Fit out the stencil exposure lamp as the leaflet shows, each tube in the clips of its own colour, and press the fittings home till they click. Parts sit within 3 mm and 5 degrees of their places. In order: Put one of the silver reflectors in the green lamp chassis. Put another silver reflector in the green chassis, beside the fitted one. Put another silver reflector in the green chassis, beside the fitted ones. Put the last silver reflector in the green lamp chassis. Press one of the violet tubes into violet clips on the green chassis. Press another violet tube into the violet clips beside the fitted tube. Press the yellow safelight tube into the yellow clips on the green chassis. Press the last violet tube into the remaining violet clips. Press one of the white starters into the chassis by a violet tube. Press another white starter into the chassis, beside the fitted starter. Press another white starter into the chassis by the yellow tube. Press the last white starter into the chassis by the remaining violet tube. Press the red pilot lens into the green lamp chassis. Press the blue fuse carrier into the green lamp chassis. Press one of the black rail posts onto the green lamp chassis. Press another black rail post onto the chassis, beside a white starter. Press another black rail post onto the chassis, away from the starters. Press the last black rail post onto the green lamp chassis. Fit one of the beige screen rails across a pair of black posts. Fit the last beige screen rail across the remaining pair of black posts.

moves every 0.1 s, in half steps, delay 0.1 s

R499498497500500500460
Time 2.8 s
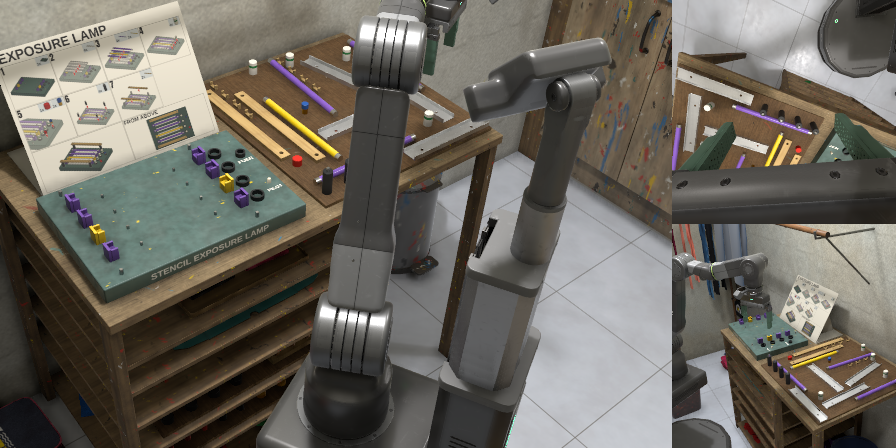C540 R564695606500600500459500409110e532645520

R500510504500508500460
R504526515500522500460
R506538525500532500500
R507542527500534500500
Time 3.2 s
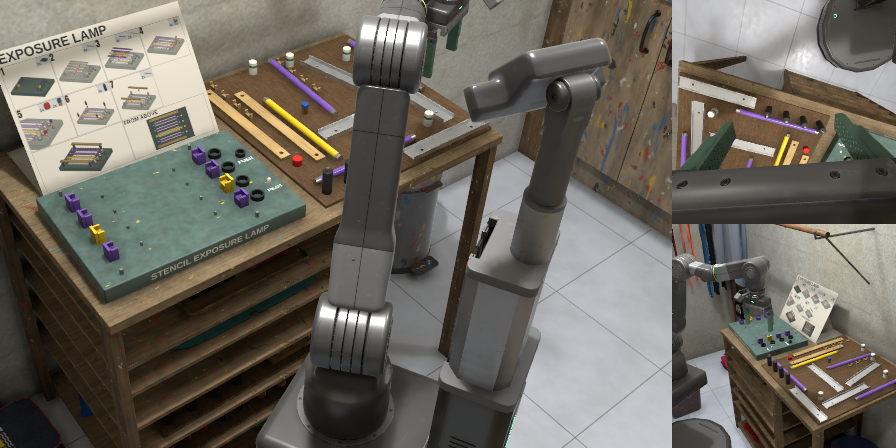C540 R565700609500600500446500416093e533646523

R508542526500536500460
R508542526501536498480
R508542526501536498500
R507542527502536501500
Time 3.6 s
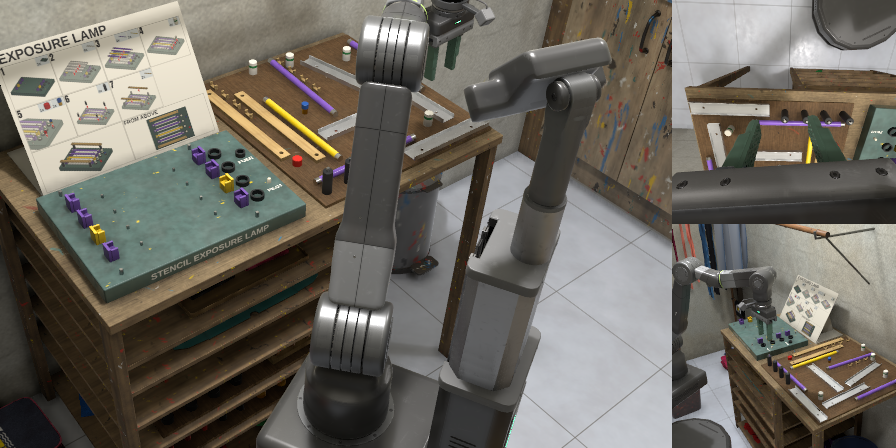C540 R567709616500600499425500434052e534650529

R509542528502536501500
R508542526500536500500
R508542526500536500500
R508542526500536500500
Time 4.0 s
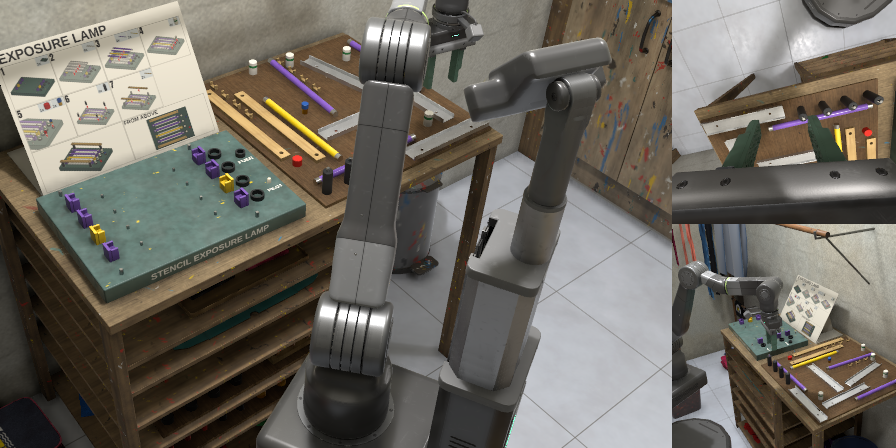C540 R570719622500600499410500457052e536654536

R508542526501536498500
R508542526501536498500
R507542527502536501500
R509542528502536501500
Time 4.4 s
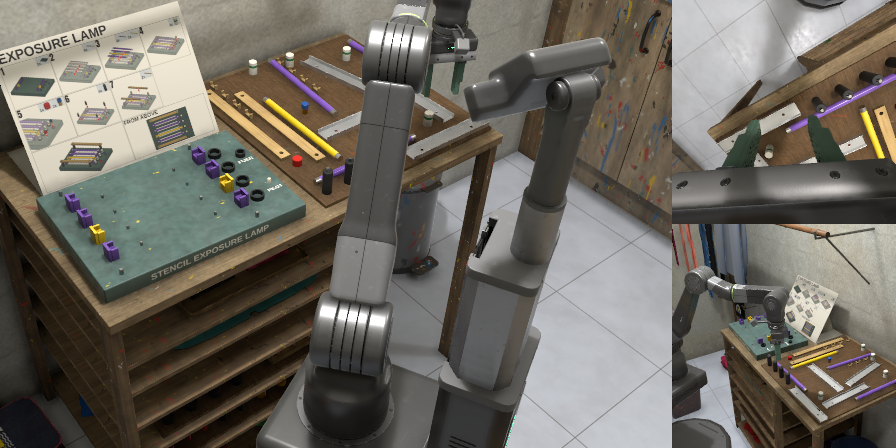C540 R572730629500600500401500486052e538659542

R508542526500534500500
R508542526500534500500
R508542526500536500500
R508542526500536500500
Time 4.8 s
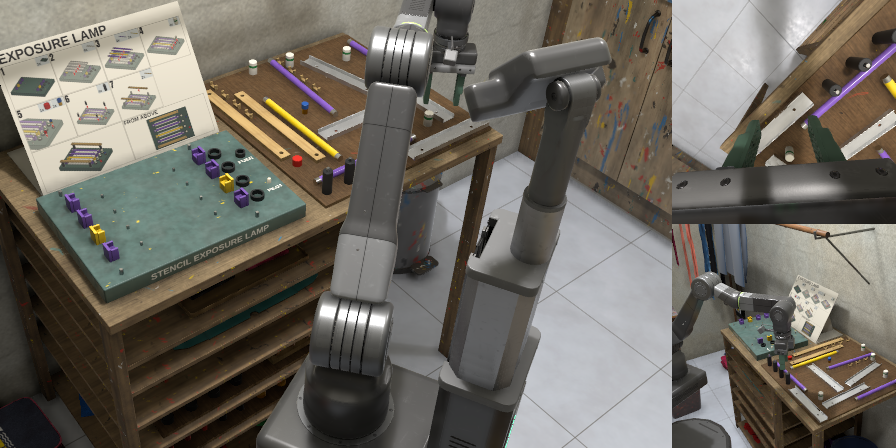C540 R574738634500600499401500510052e539665549

R507542527501536498500
R507542527503536499500
R507542527502536501500
R510542526500536500500
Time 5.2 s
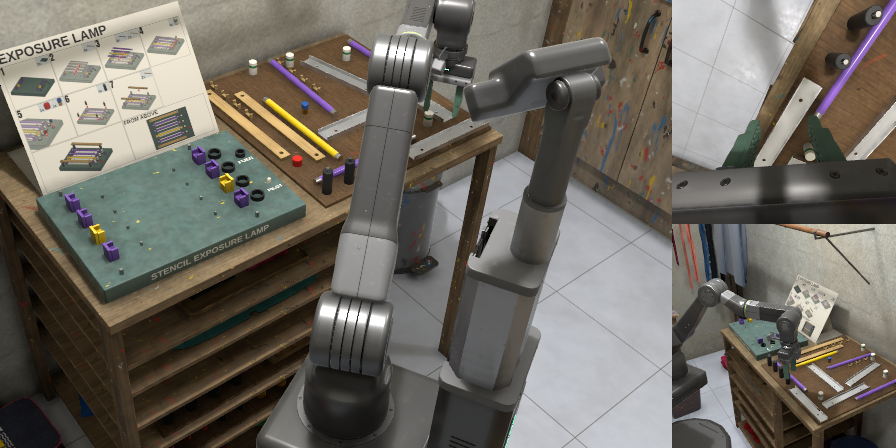C540 R576749641500600500408500540052e541672556

R508544526500536500500
R508542526500536500500
R507540527500536500500
R507542527501534498500
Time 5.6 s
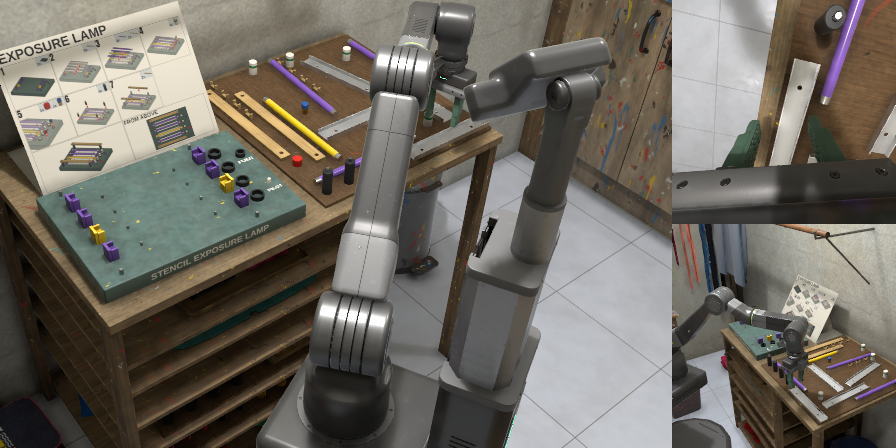C540 R578758648500600499423500564052e543681563

R508542526503534499500
R509540524502534501500
R505528518500524500500
R501512507500510500500
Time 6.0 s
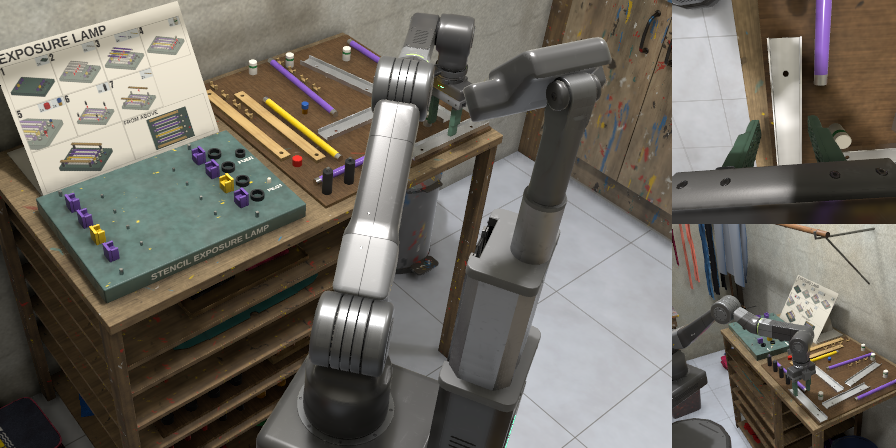C540 R580766652500600499437500578052e544689568

hold
hold
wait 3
R499496497
hold
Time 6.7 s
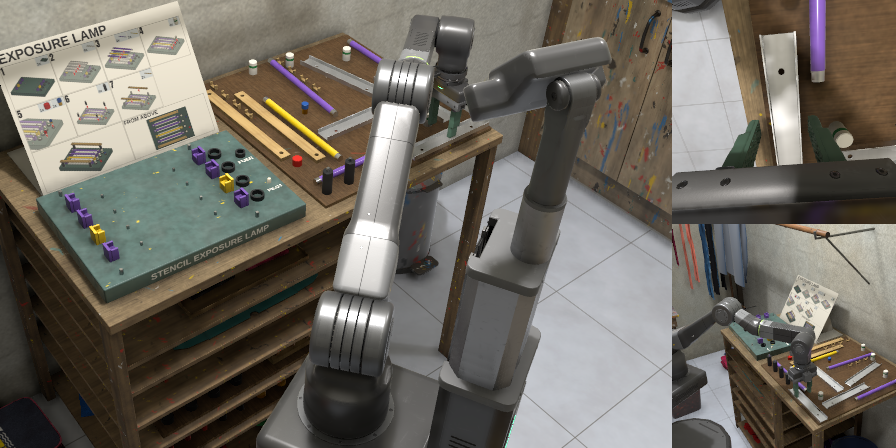C540 R580766652500600500438500578052e544689568

hold
hold
R506518505
R512538512
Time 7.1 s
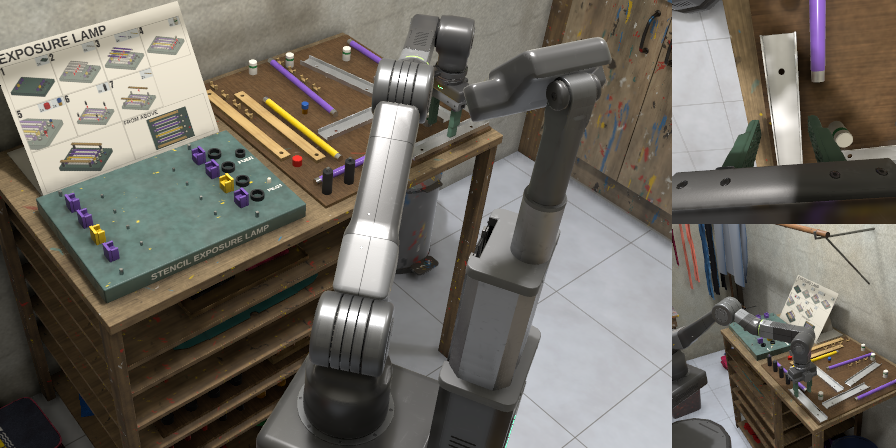C540 R581768653500600500438500578052e545690569

R509544510
R503536503
R499520497
hold
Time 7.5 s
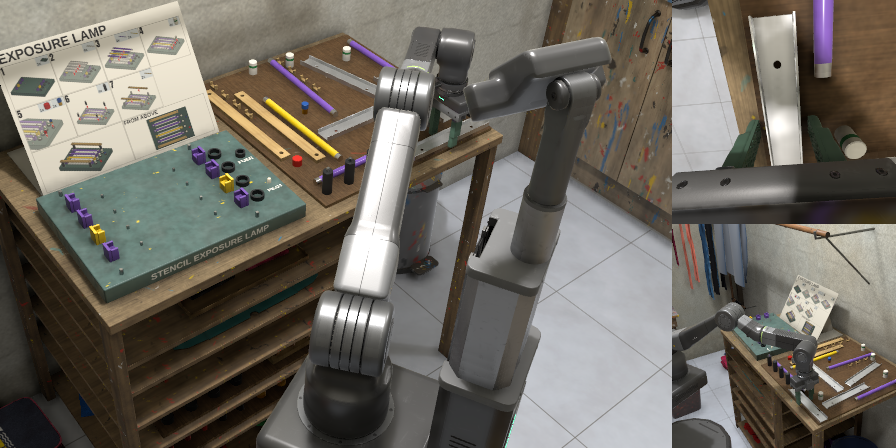C540 R581775654500600500438500578052e546695571

hold
R499498497500500500460
R499498497500500500460
R501498498501500498460
R501498498501500498460
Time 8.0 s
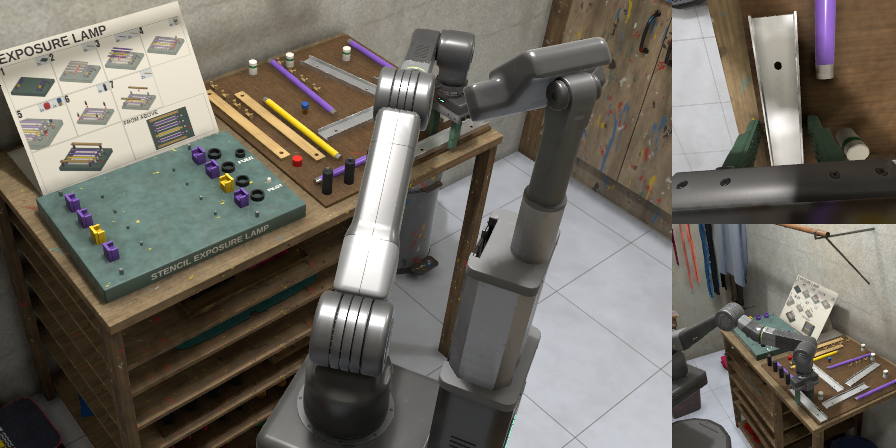C540 R581775654500600500438500578039e546695571

R498500499500500500490
R498500499500500500490
R499498497500500500490
hold
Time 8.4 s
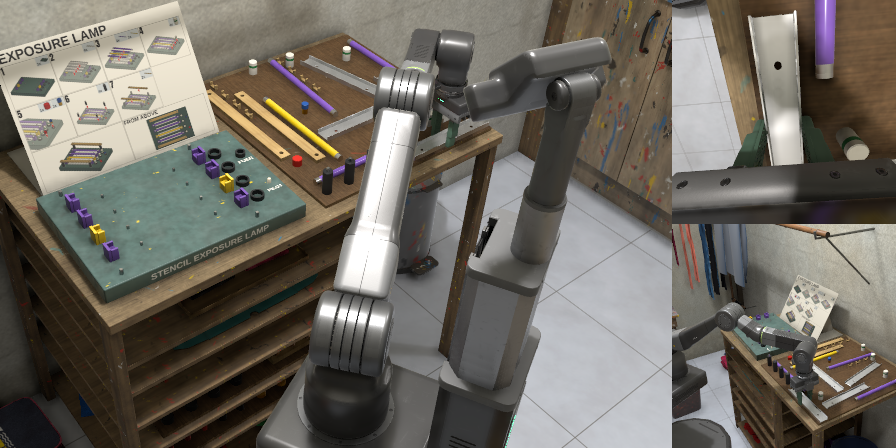C540 R581775654500600500438500578037e546695571

hold
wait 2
R496470498
R491440496
R474418489
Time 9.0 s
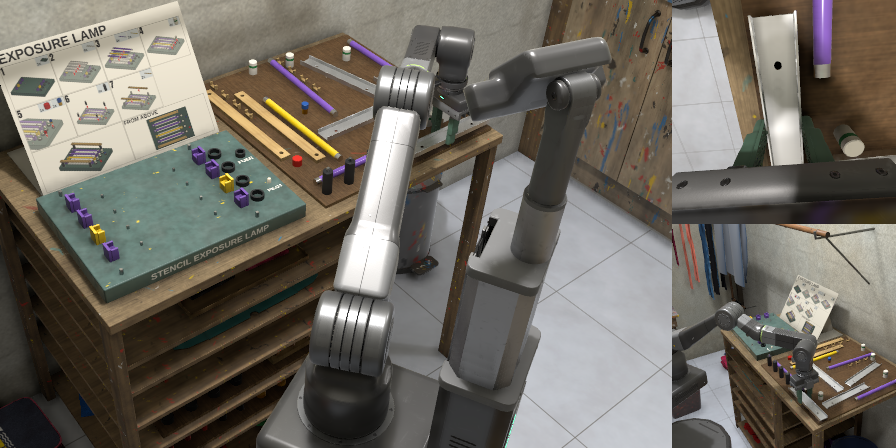C540 R581769654500600500438500578037e545692570

R454416481500502500500
R429430473
R410454466
R401476462
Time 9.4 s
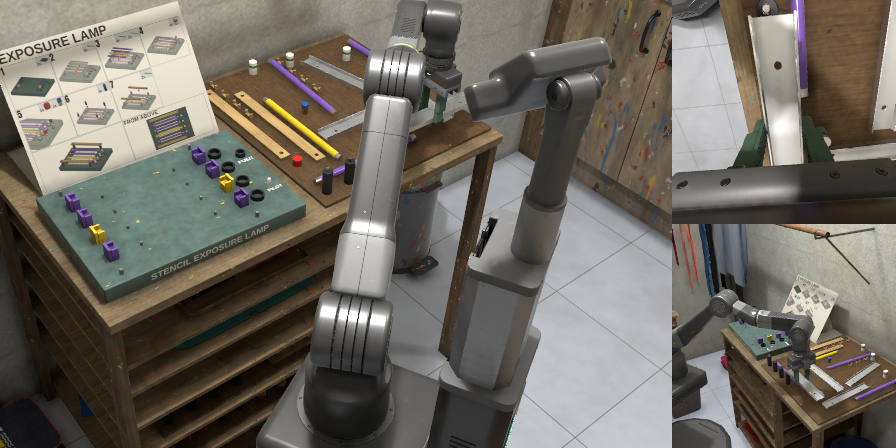C540 R564754648500600500438500579037e537678562

R397490461
R397496461
R397498461500502500500
R397498461
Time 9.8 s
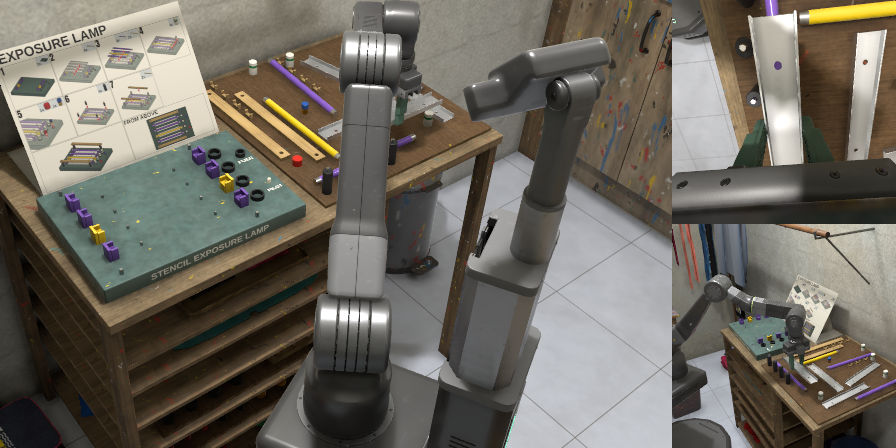C540 R544753641501600500439500579037e526667554

R395498460
R397498461
R397498461
R397498461
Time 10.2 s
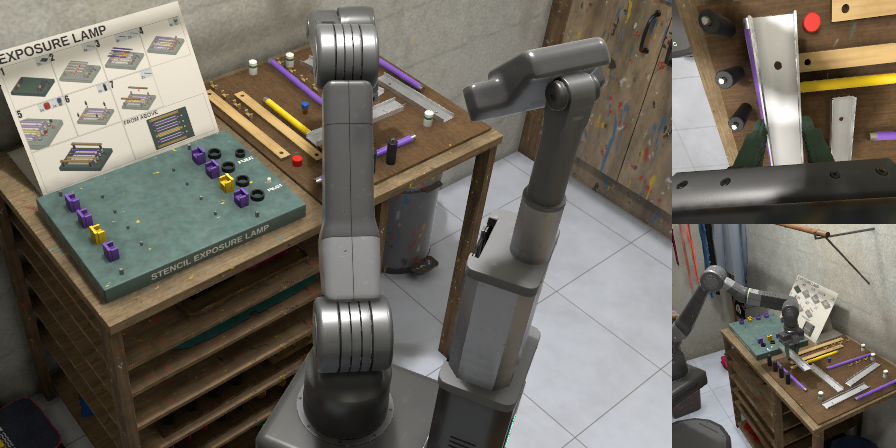C540 R521753632501600500439500579037e515661546

R397498461
R397498461
R397498461499502502500
R397498461
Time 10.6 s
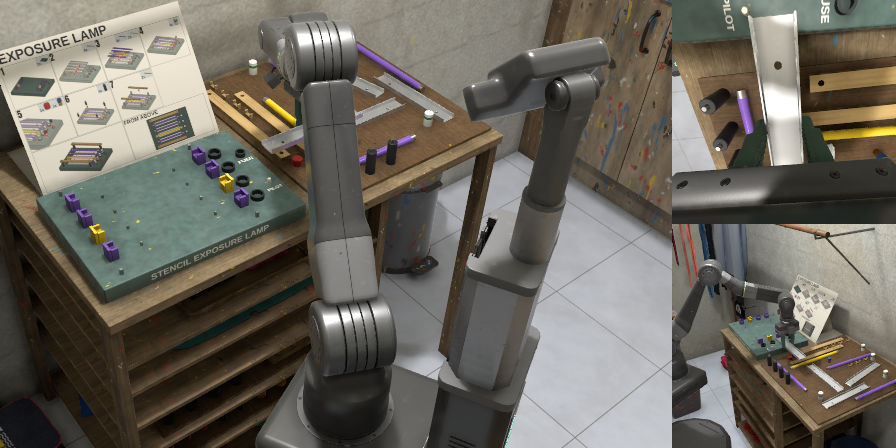C540 R498753624501600500439500580037e506658540

R399498461
R398498459
R398498459
R397498461
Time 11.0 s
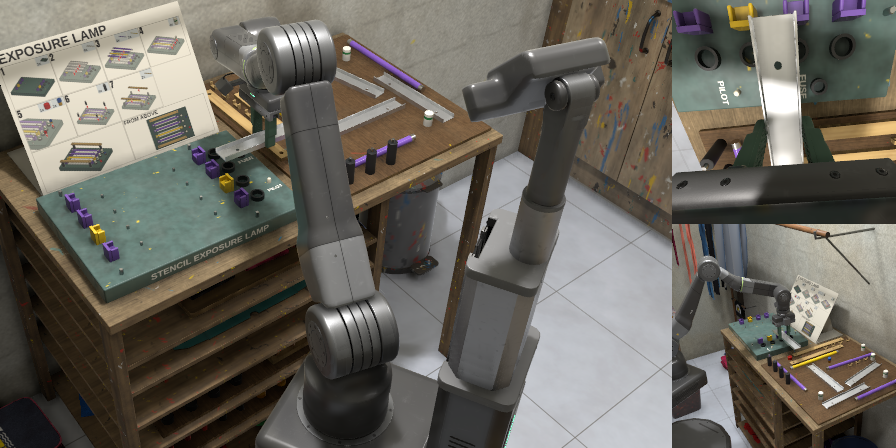C540 R473753615500600500440501580037e497656534

R399498461
R399498461500502500500
R398498459
R398498459
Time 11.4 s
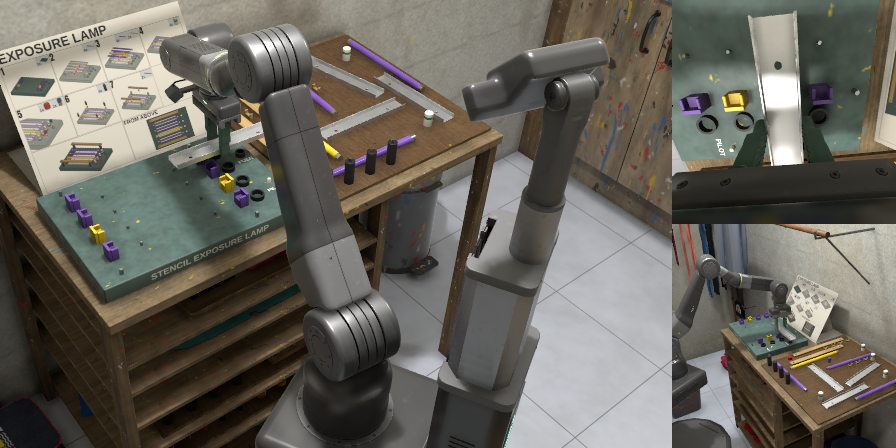C540 R453753608501600500440501580037e487657530

R397498461
R399500461
R400504460
R402514460
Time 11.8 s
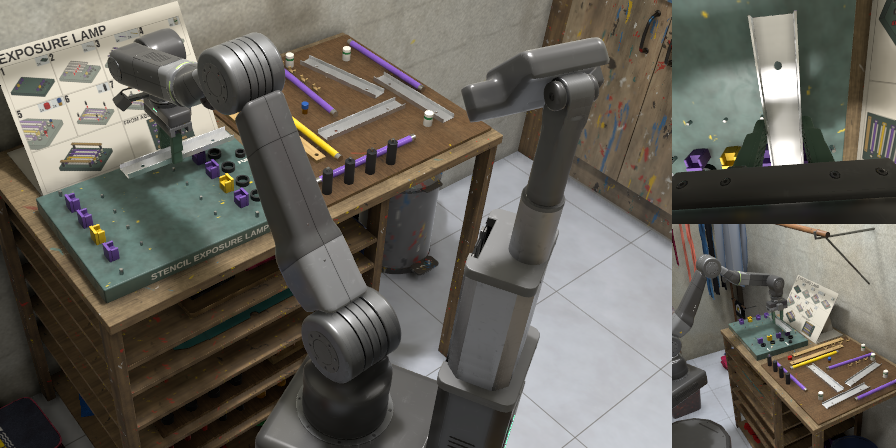C540 R431754599501600500440501580037e477661527

R408530466
R436544476
R467548485501502503500
R490530493
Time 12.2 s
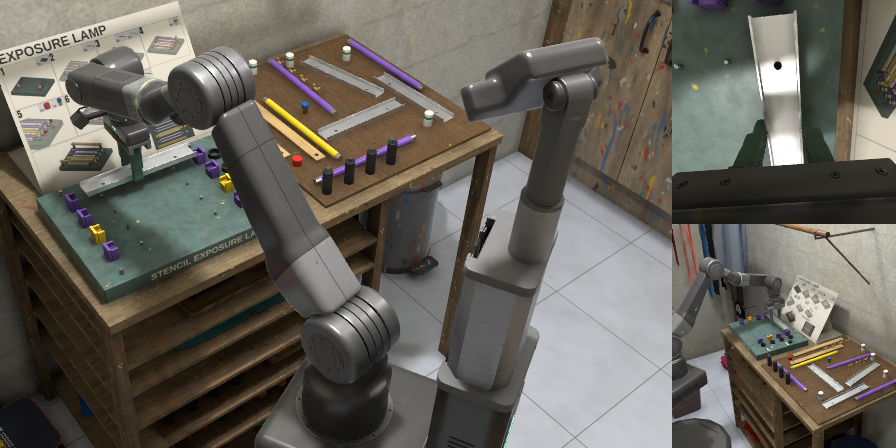C540 R416764594500600500441500581037e468666527

hold
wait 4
R503498499
hold
hold
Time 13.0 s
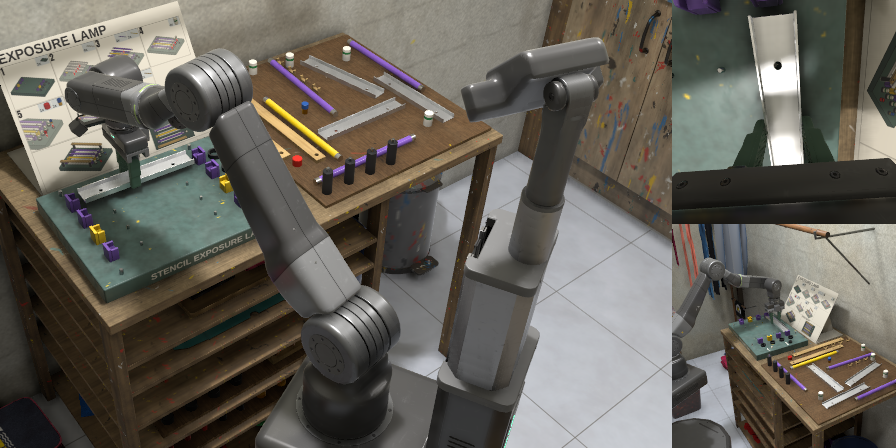C540 R416764594500600500441500581037e467667527

hold
R502502495
R503504493500498500500
R502508495
R502510496
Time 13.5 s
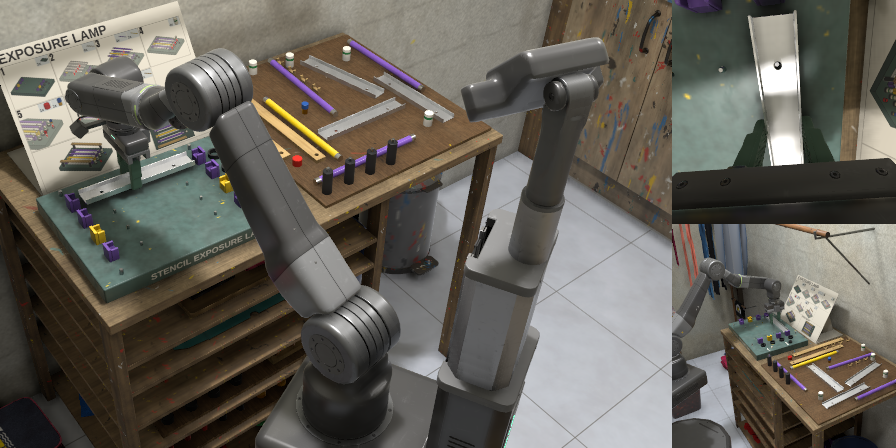C540 R416765594500600500440500580037e467667527

R501512498
R501510498
hold
hold
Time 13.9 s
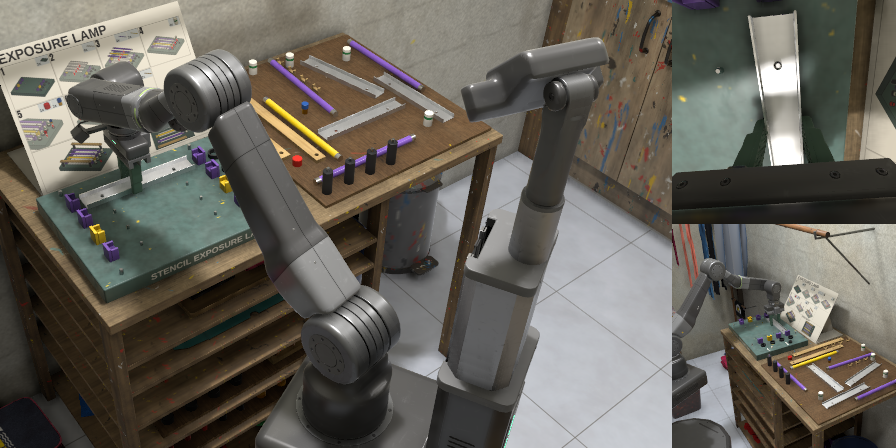C540 R416768593500600500440500580037e467667528

R501500498500500500510
R501500498500500500508
hold
hold
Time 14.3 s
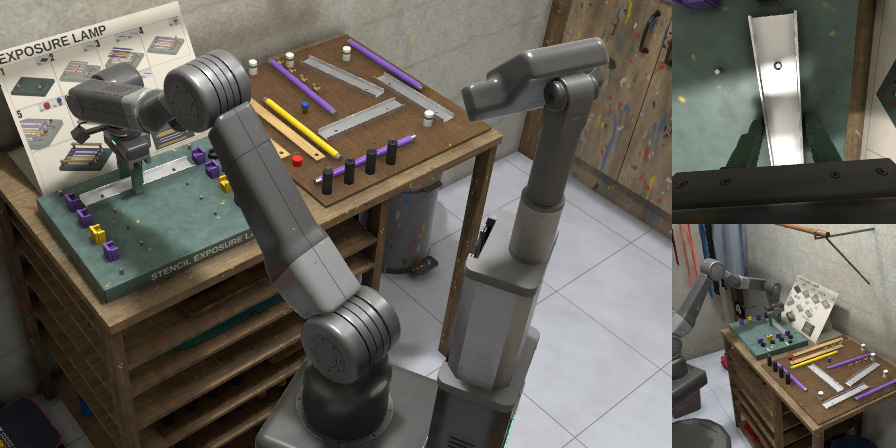C540 R416768593500600500440500580045e467668528

hold
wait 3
R501474498
R501448498
R502438496
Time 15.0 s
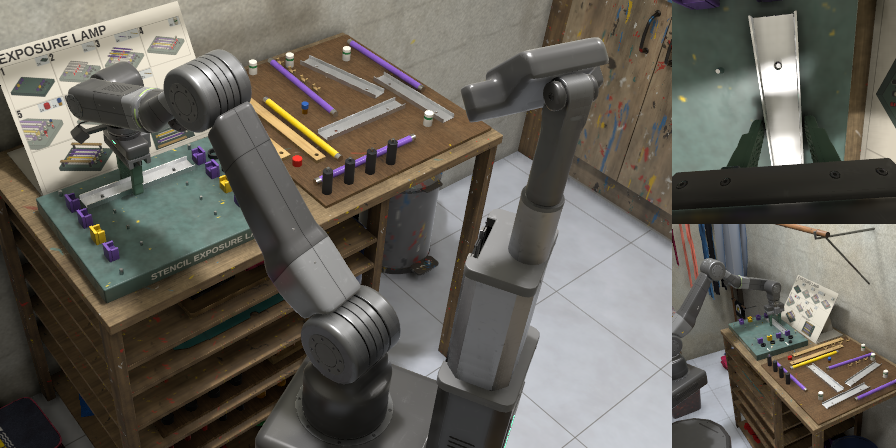C540 R416764594500600500440500580045e468666526

R502446496
R501468498
hold
R501498498
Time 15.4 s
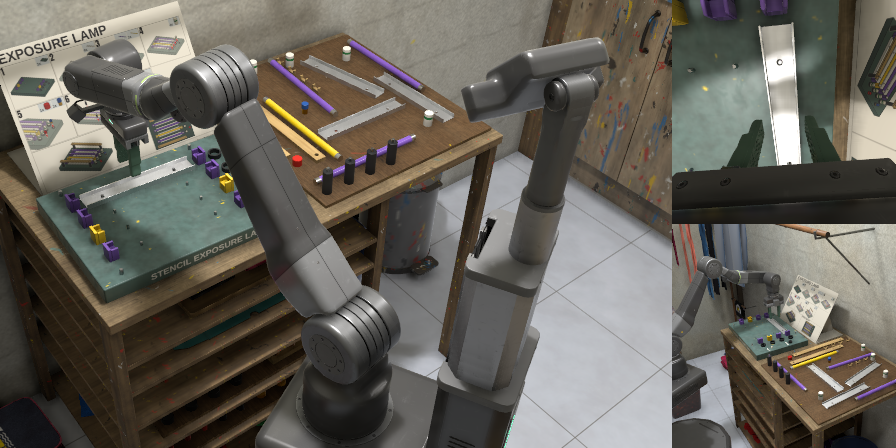C540 R416755593500600500440500580045e470664525

hold
hold
B500495497
B500487492
B501477486
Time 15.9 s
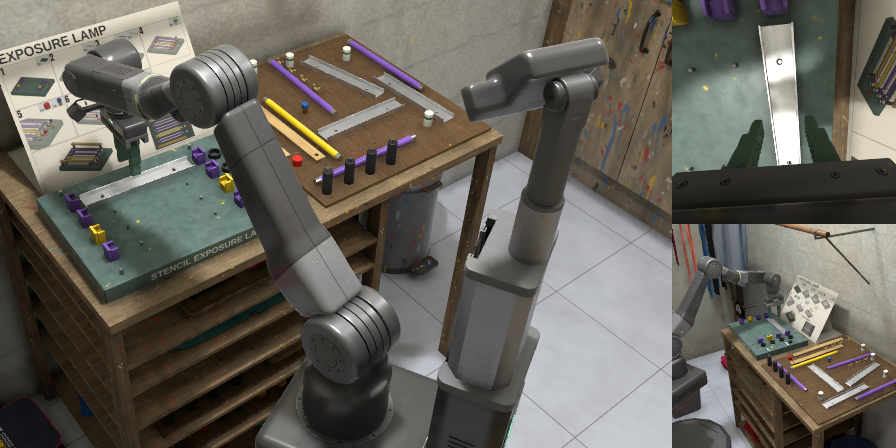C540 R417755595500600500441500581045e471664528

B501468480
B501460475
B500453470
B500446466
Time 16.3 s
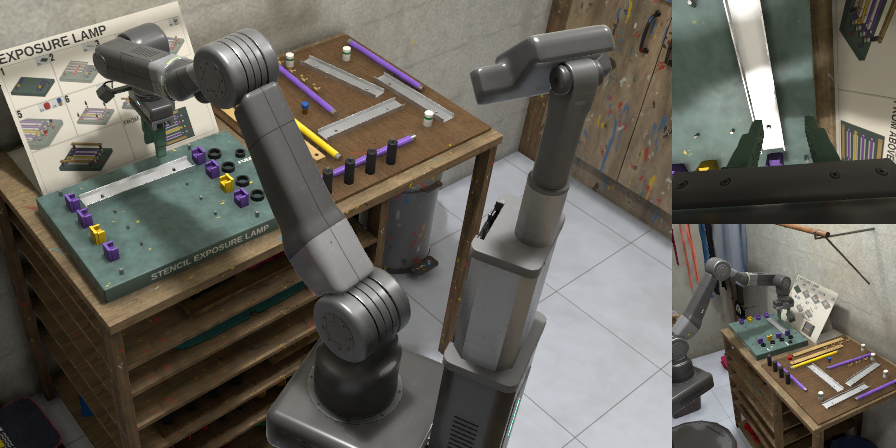C540 R432755616500600500446500584045e482664548

B500441463
B500436460
B500433458
B500432457
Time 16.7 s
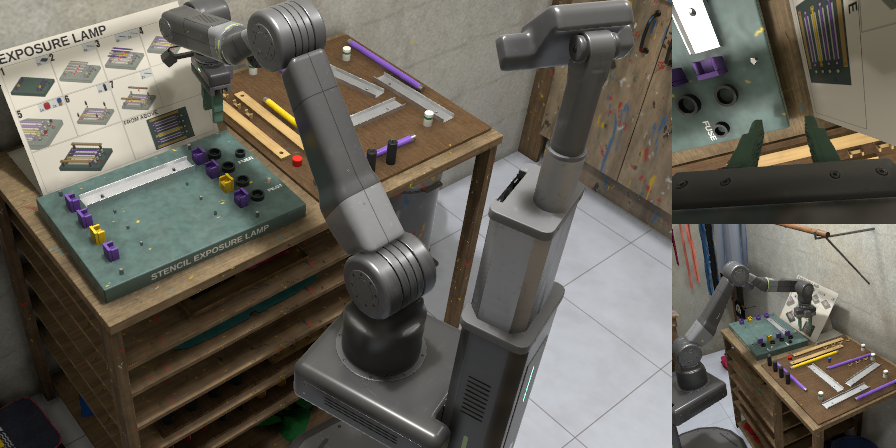C540 R461755652500600500456500590045e504664579

R502498498 B499432457
B499432457
B500434458
B500438461
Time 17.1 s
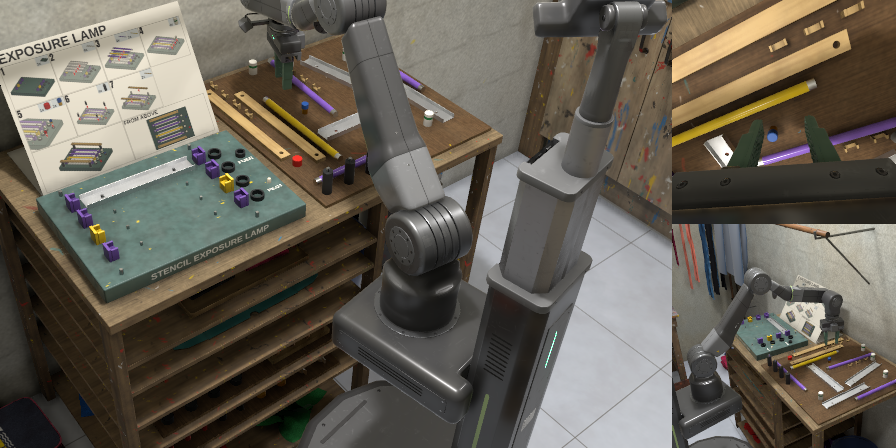C540 R499755687500600500469500595045e532664609

B500443464
B500449468
B501456472
B501464477
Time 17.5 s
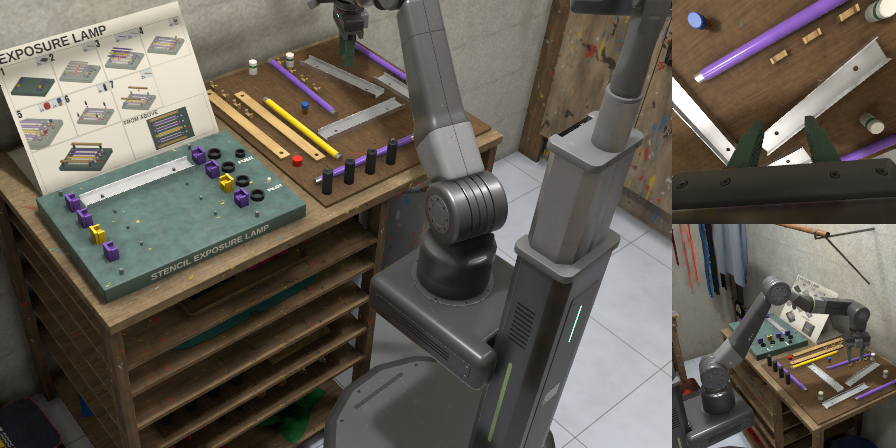C540 R532755712500600500479500598045e555664629

B500472482
B500481488
B500490494
hold
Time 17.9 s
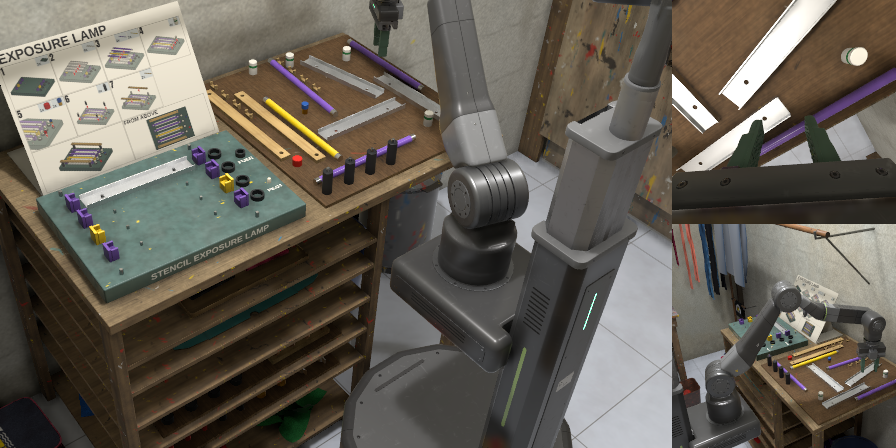C540 R549755722500600500484500599045e565664637

hold
hold
hold
R500498498 E503500
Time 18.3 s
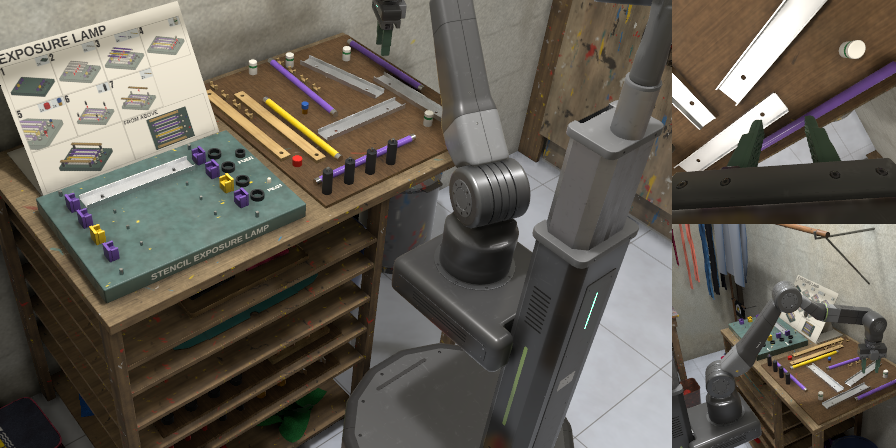C540 R549755722500600500484500599045e565664637

E519500
E547500
E580500
E610500
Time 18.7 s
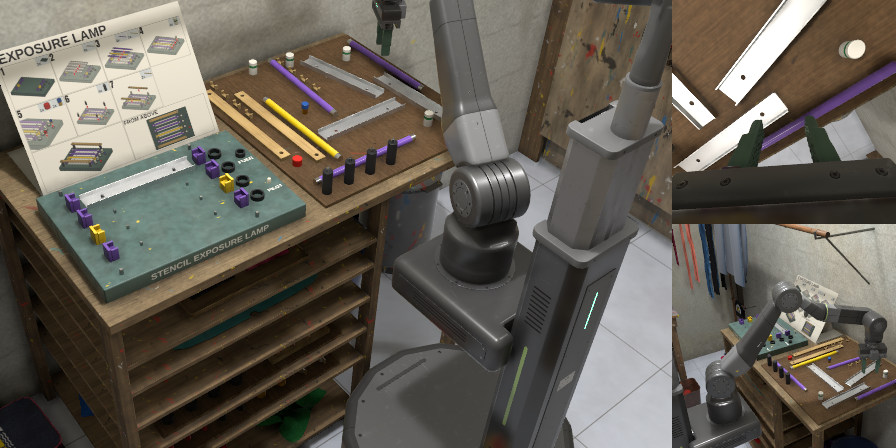C540 R548755722500600500484500599045e565664637

E631500
E639500
E633500
E613500
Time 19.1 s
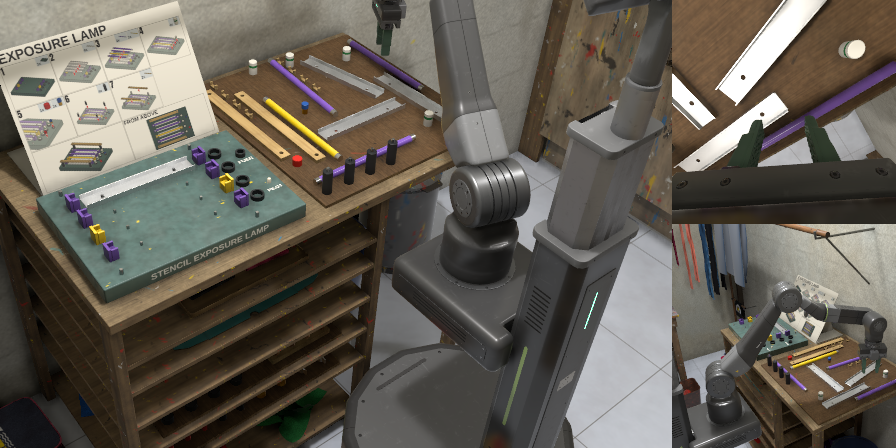C540 R548755722500600500484500599045e565664637

E583500
hold
hold
hold
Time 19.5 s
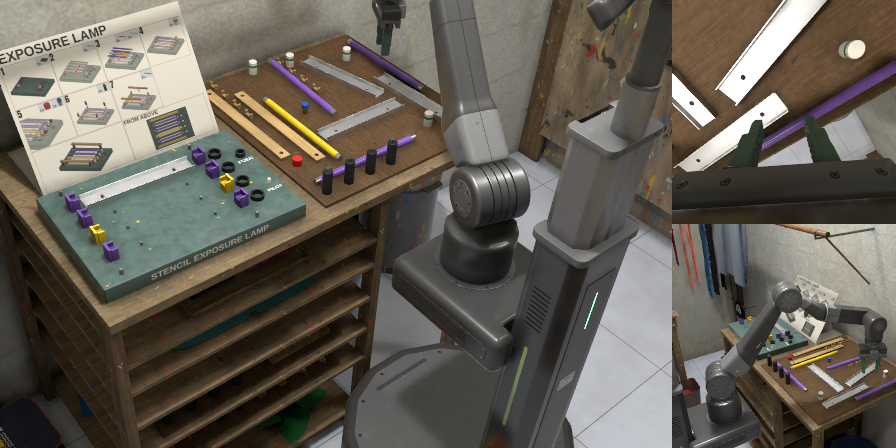C540 R548755722500600500484500599045e565664637

hold
hold
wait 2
R493502476500494500506
R485508450500486500500
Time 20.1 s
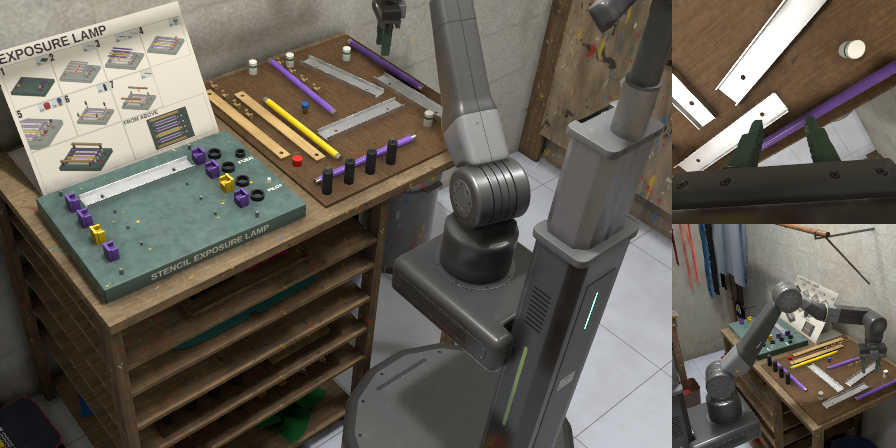C540 R548756720500600499482501598045e565663636

R477510426500480500500
R472514413500476500500
R470516407500474500500
R472518405500474500500
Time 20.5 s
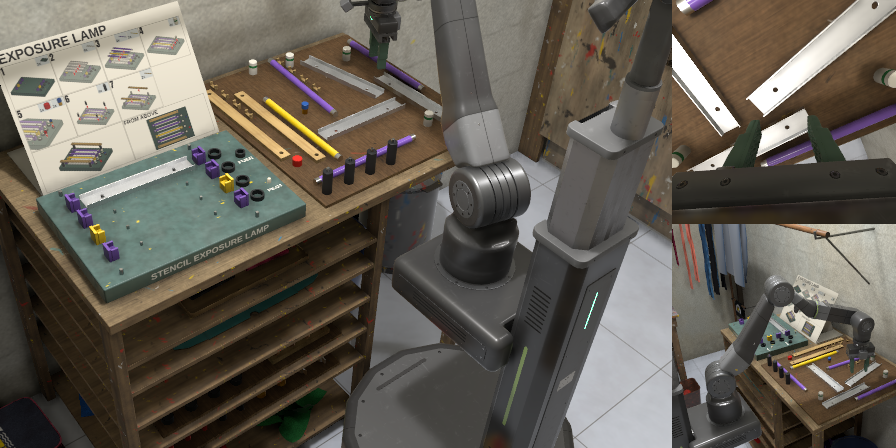C540 R542759703500600500465500594051e564655624

R472518405500474500500
R469516405500474500500
R469516405500474500500
R471516408500476500500
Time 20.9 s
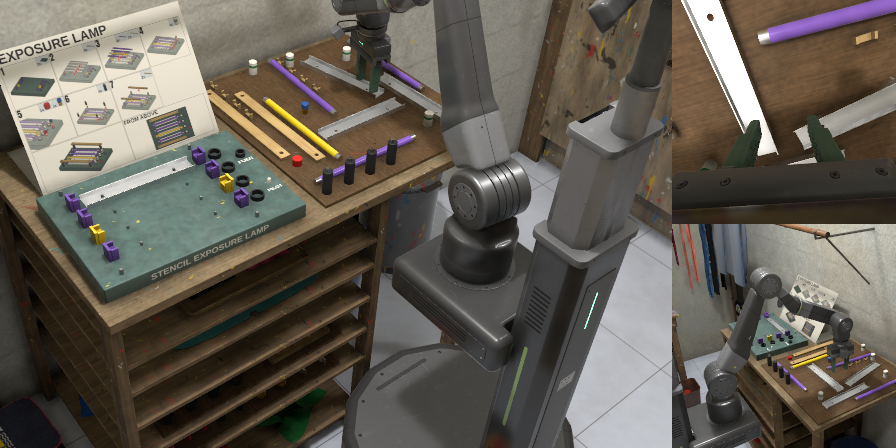C540 R536763685500600500449500586051e562649613

R478512421500478500500
R483510439498482501500
R491506465
hold
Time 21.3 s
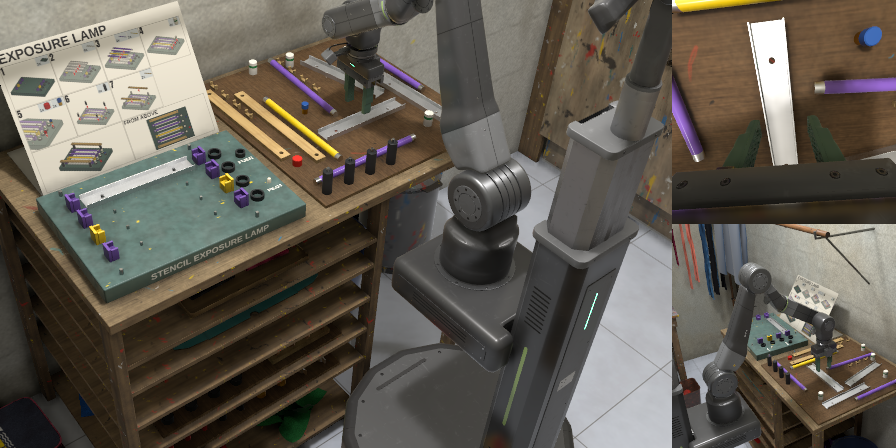C540 R532766669500600500437500578051e562647606

hold
hold
hold
R507518503
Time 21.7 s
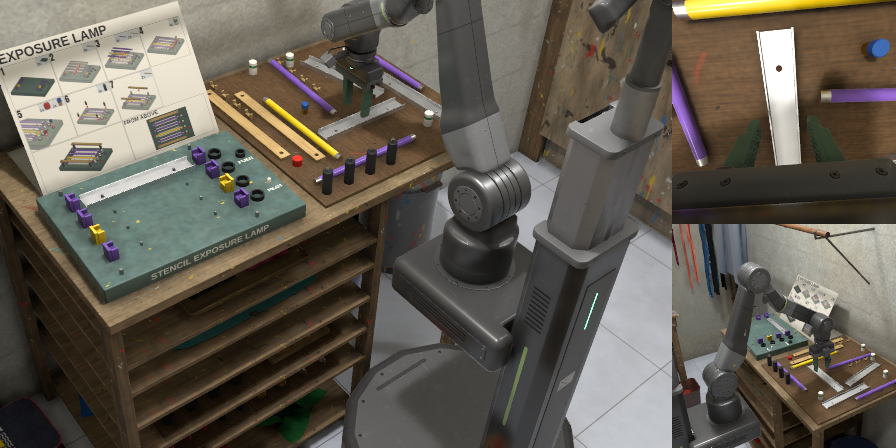C540 R532766669500600500437500578051e562647606

R512536507
R509542506
R503534501
R501520497
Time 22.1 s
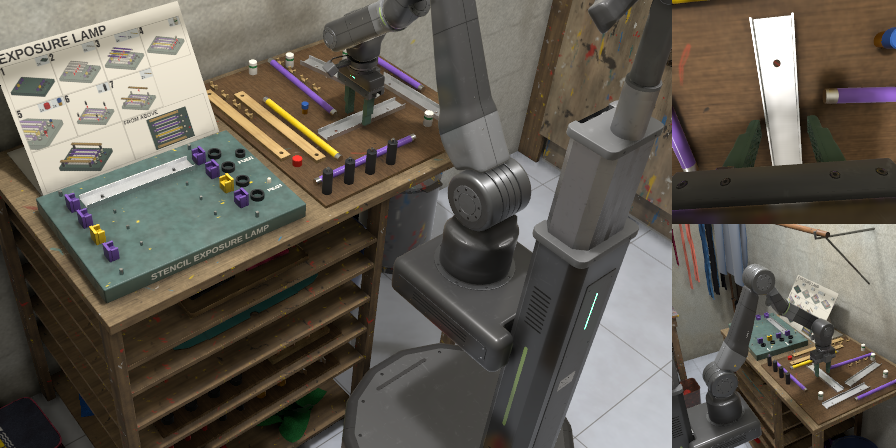C540 R533774670500600499437500578051e559649611

hold
R502498499
R502498499501500502460
R502498499501500502460
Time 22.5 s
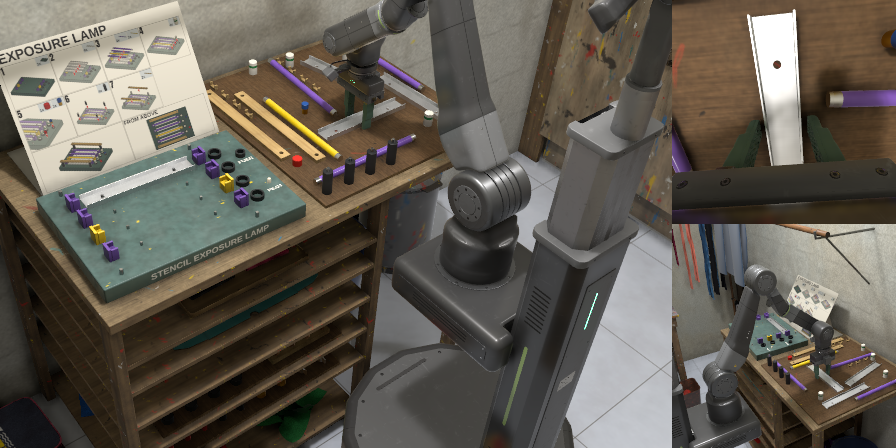C540 R533775670499600500437500578051e559650611

R502498499502500499460
hold
R499498498500500500490
R499498498500500500490
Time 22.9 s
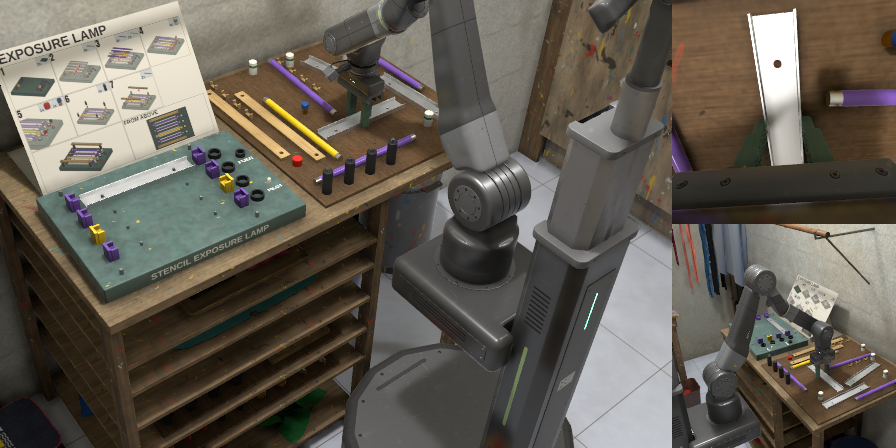C540 R533775670500600500437500578037e559650611

R502498499500500500490
hold
hold
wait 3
R498472497
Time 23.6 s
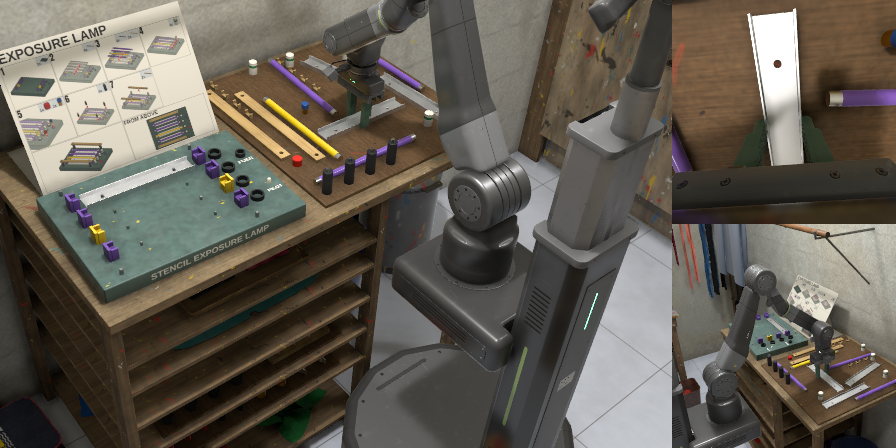C540 R533775670500600500437500578037e559650611

R492444491
R476426475
R456426460
R438438448
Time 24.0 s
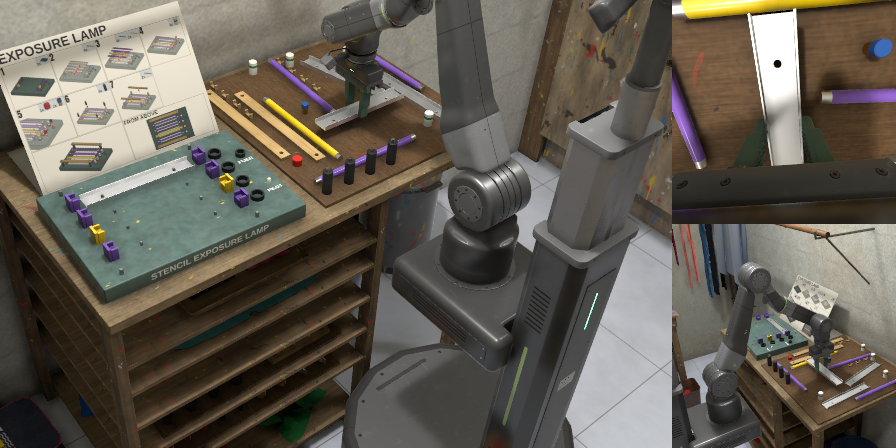C540 R528761665500600500437500578037e563645601

R427456439
R421472433500502500500
R420480431
R420488431
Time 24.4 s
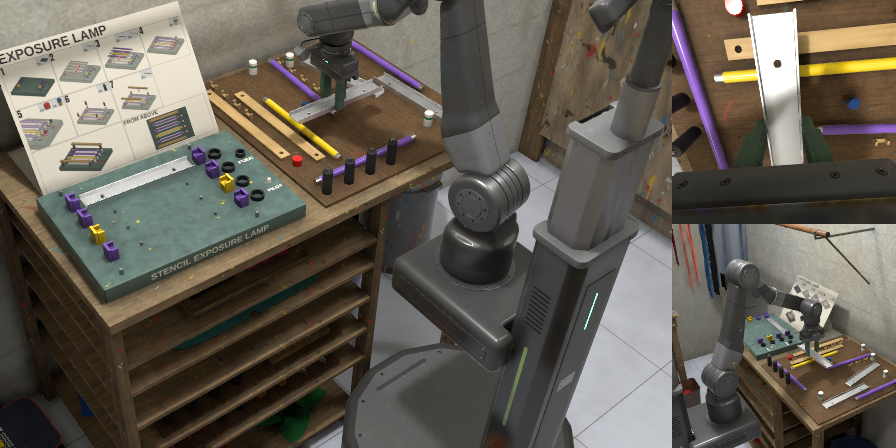C540 R513754653500600501438500578037e560643593

R418494432
R418500432
R418500433498502501500
R420498431
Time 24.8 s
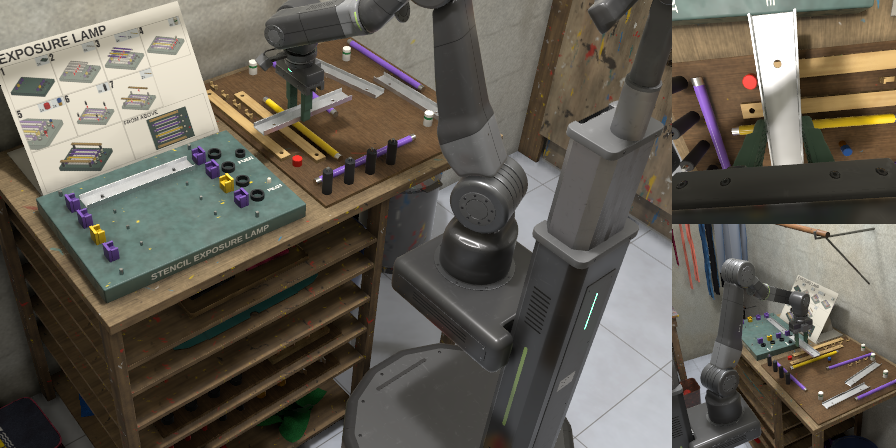C540 R495753639500600501438500579037e553644588

R420498431
R418498432
R418500432
R420500431
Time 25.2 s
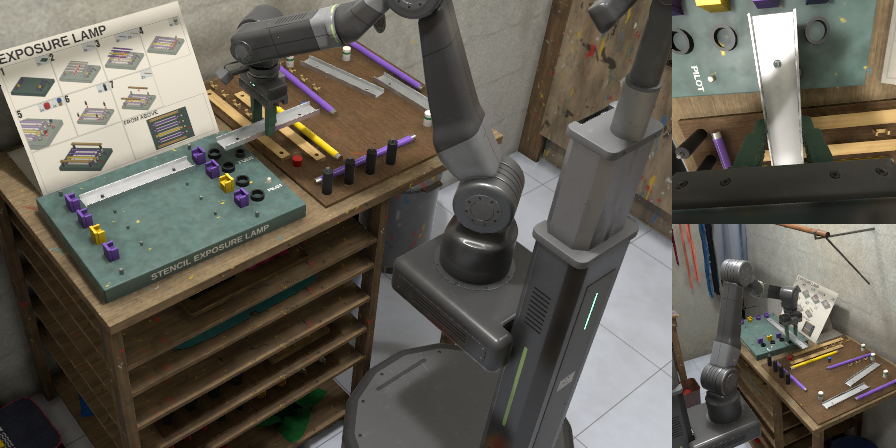C540 R474753622501600500439500579037e544648583

R420500431
R420498431499502503500
R420498431
R421500433
